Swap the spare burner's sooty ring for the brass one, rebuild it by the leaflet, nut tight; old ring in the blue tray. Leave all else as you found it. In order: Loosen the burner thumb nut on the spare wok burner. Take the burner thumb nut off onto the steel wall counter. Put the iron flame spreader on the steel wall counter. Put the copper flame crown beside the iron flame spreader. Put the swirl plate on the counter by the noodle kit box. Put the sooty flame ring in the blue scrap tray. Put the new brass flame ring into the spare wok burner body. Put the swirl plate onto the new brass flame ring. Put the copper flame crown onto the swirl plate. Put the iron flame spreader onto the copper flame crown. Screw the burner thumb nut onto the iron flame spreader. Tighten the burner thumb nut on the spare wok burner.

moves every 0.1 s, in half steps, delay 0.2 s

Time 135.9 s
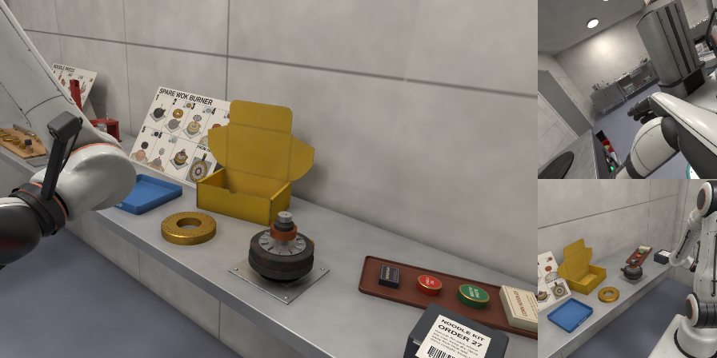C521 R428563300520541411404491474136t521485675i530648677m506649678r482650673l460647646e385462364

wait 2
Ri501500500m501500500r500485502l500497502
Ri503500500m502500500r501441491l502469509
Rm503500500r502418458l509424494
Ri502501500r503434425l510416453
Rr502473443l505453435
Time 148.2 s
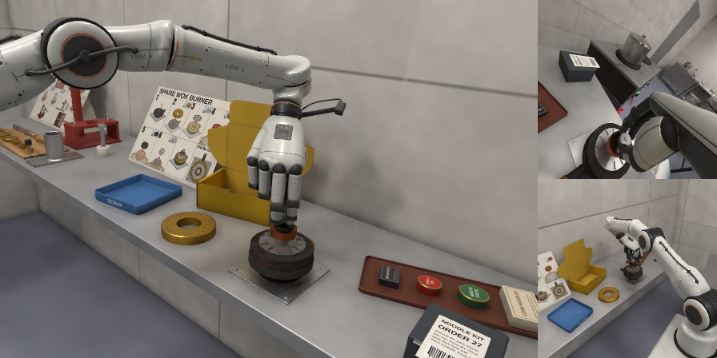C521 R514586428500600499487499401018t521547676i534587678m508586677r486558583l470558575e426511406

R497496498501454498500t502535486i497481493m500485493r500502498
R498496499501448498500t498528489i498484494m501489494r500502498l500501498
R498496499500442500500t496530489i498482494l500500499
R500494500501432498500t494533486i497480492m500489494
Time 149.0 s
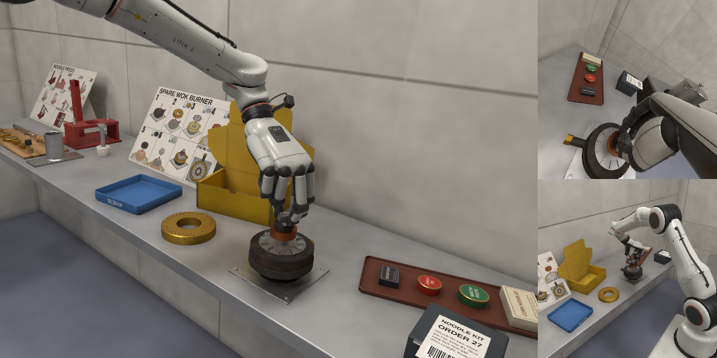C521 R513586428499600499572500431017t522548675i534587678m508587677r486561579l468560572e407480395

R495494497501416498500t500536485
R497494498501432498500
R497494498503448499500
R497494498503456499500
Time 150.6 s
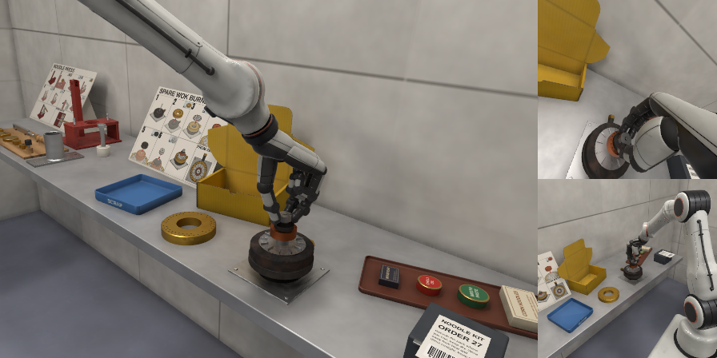C521 R512586427501600499579500561018t520549675i534587677m509588677r486561579l468560572e403471376

R498496499502462501500
R499496497501450503500
R500496500501434503500
R500496500501426503500
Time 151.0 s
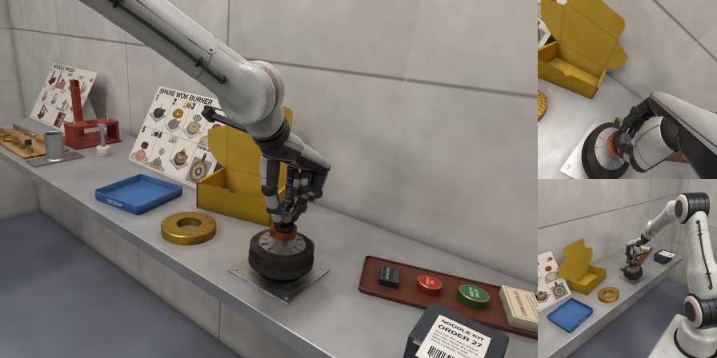C521 R513586427501600499561500579018t520549675i534587677m509588677r486561579l468560572e406473375

R500496500501420503500
R500496500501416503500t504536485m498480491
R500496500501420503500
R500496500500424504500
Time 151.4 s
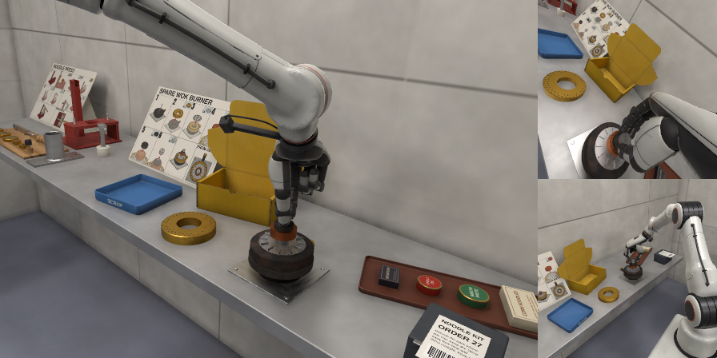C521 R513586427502600499500501600018t520548675i534586677m509587677r486561579l468560572e422486375

R499496502500428504500
R499496502498436503500
R499496502498452503500
R496496502498474503500
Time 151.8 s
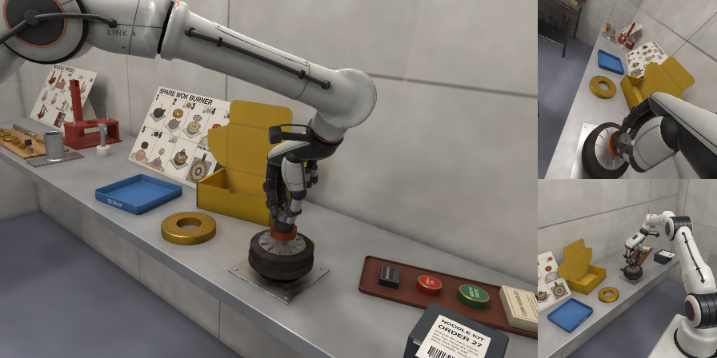C521 R514585427502600501453500588017t521548675i534587677m507587677r486561579l468560572e432499378

hold
hold
R497496501499506502500t501530488i497483494m501485493
R496496500499514502500t500514496i499492498m501493498
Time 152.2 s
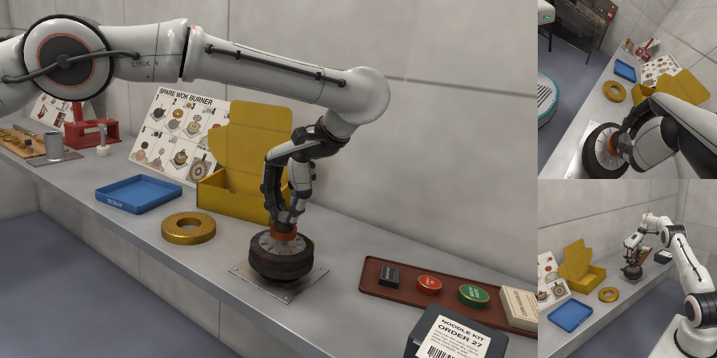C521 R514585427500600500439500579017t521548675i534587677m507586677r486561579l468560572e437511381

R496496500500532500500t501500500i500501500m499500500
R497496498501548498500t501500500m499501500
R497496498501564498500t501500500i499502500m499502500
R497496498503574499500t500499500i500502500m500502500
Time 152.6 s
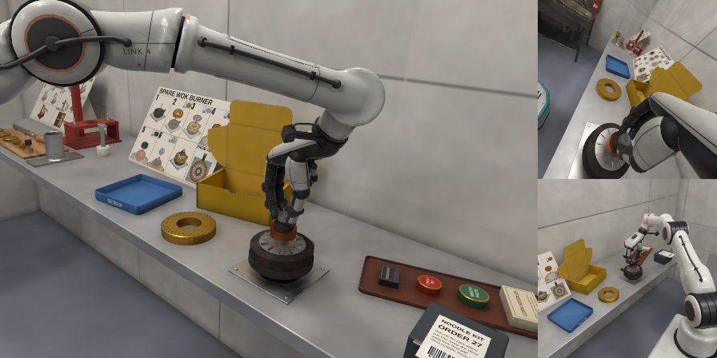C521 R513585427499600499458500591021t521545676i534588678m507588677r486561579l468560572e433502378

R495496497504580498500t500497500i500504500m500503500
R494496499502584497500t501493500i500507500m501506500r500498506l501498505
R494496499500584496500t501493500r500498505l501498504
R494496499500576496500t500496500i500502500m502503500r500498509l501497507
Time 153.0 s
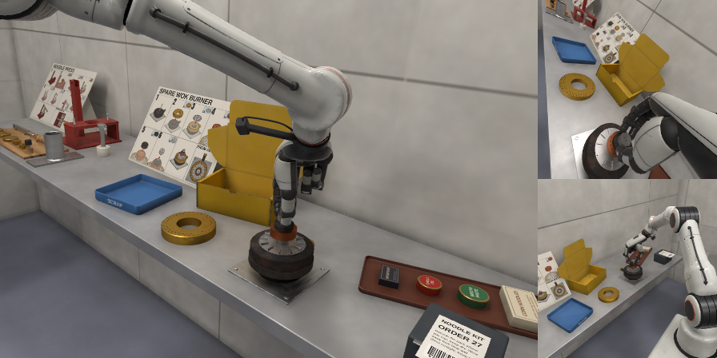C521 R513585427498600500516501599030t521541676i534593678m507592677r486560581l469559573e420483375

R494494499500568496500l500499503
R496494500500564496500r500500505l500500502
R496496500500552496500r500500503l501500502
R496498500499538497500r500500503l501500502
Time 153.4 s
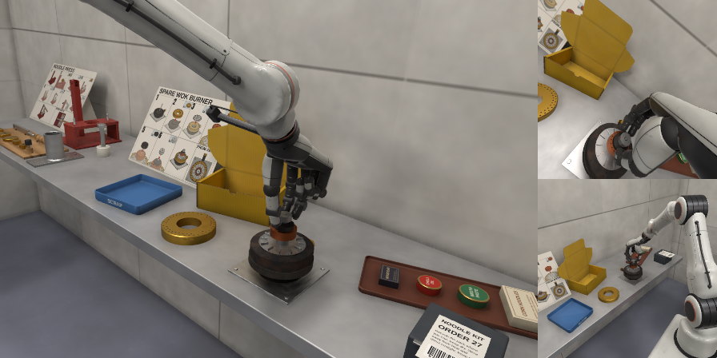C521 R513585427498600500560501580037t521537676i534595678m509595677r486558589l469556579e410475375

R497498501499532497500l500500502
R497496501499530497500r500499502l500500502
R496498500498530499500l500500502
R497498501498528499500l501500502
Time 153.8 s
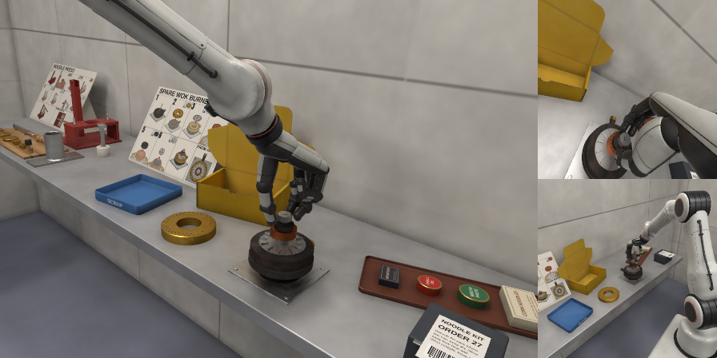C521 R513585427499600501581500558037t521537676i534595678m509595677r486558592l469556581e403471376

R497498501498528499500
R497498501498530499500l501499501
R497498501498530499500l500499501
R497498501498528499500
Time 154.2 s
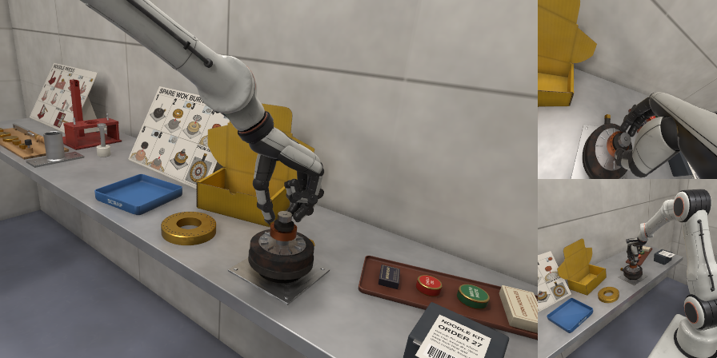C521 R512585428499600501593500536037t521537676i534595678m509595677r486557594l470556584e399469378

R498498499498528499500
R498498499498530499500
R498498499498530499500
R497498501499534502500
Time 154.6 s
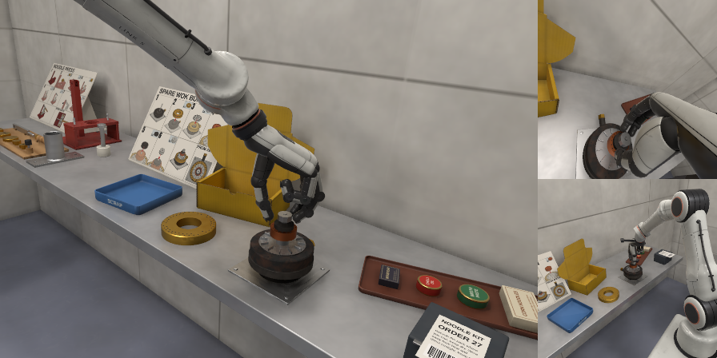C521 R512585428500600501599500517037t521537676i534595678m509595677r486557594l470555584e398469380

R497498501499548502500
R500498500498560499500
R502498501498568499500
R502500501497576501500
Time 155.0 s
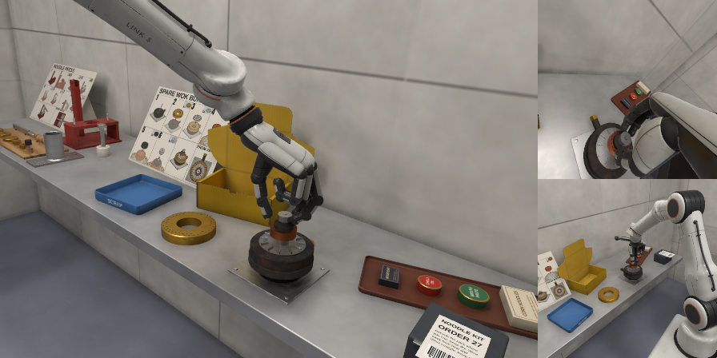C521 R512585428499600501599501485037t521537676i534595678m509595677r486557594l470555584e398470383

R500500500497584501500
R500500500497586501500
R500500500496586502500
R500502500498584503500
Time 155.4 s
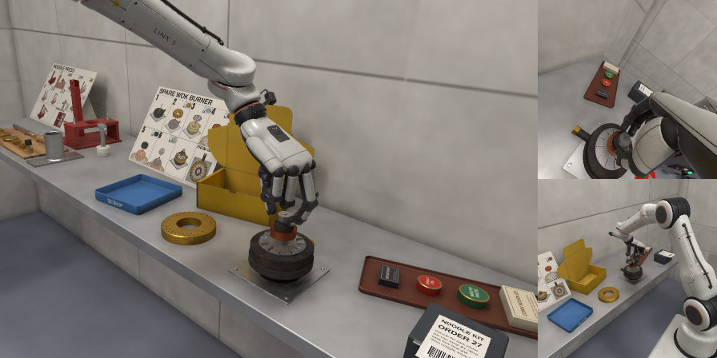C521 R513585428501600502574501433037t521537676i534595678m509595677r486557594l470555584e404476392

R501502498499580502500
R500500496499574502500
R499500497498568503500
R499502497498560503500
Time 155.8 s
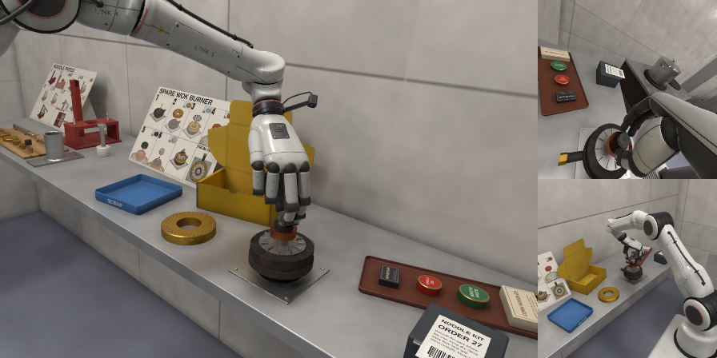C521 R513585428501600501521500402037t521537676i534595678m509595677r486557594l470555584e416492402

R498504499501542503500
hold
hold
R497500498500500500500
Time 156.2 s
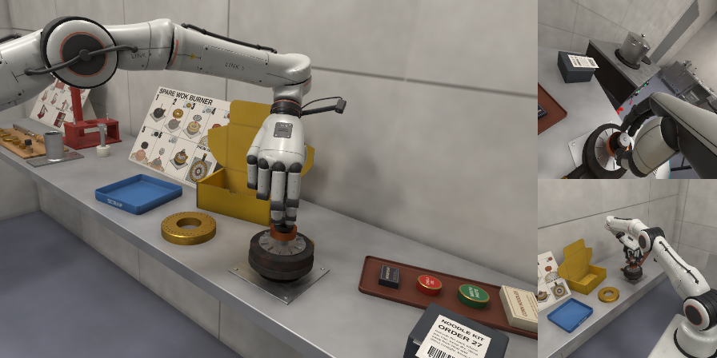C521 R514585428500600500483500401037t521537676i534595678m509595677r486557594l470555584e427512406

hold
R498498499
hold
Rt500499500i500501500
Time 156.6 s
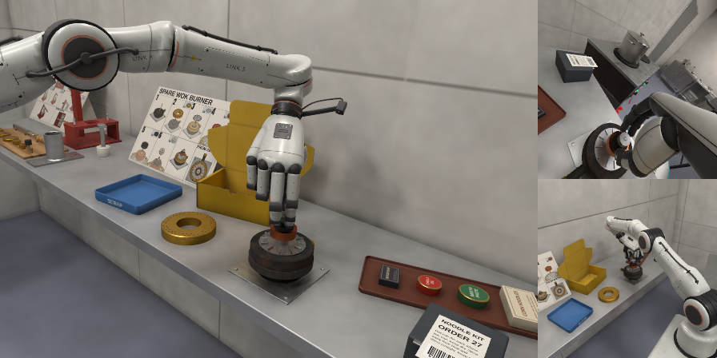C521 R513585428500600500483500401037t521537676i534595678m509595677r486557594l470555584e427512406

Rt500504500i500496500m500496500
Ri500496500
Rm500496500
Rt500503500i500496500m500496500
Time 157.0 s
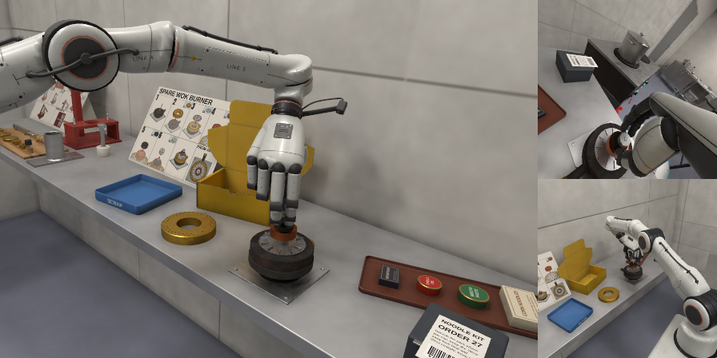C521 R513585428500600500483500401031t521540676i534592678m509592677r486557594l470555584e427512406

Rm500496500
Rt500503500i500496500m500501500
Rt500503500i500501500
Rt500503500
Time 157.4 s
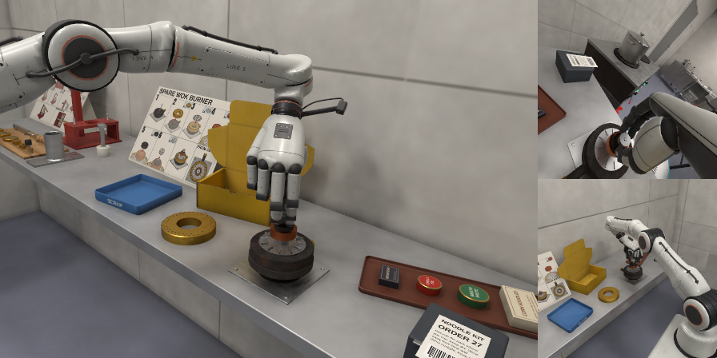C521 R513585428500600500483500401025t522542676i534589678m509589678r486557594l470555584e427512406

Rt500503500
Ri499498500m500499500
Rt500509498i499494499m500495499r500501497l501501497
Rt501512496i499493498m500494498r500500496l501501496
